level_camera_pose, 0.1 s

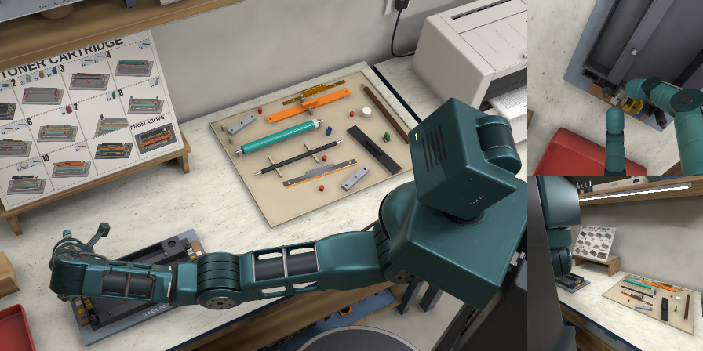R -354 1172 572, -4 99 12, 44 13 -89, 89, tips 0 -119 130, 17 10 153, -17 10 152. Base. Camera 1252, 2 80 60, 100 -3 0
R411793393496599512544513411089t500500500i500500500m500500500 B500500500

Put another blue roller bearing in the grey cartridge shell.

R420789400498599512537512408091t500497496m499500500
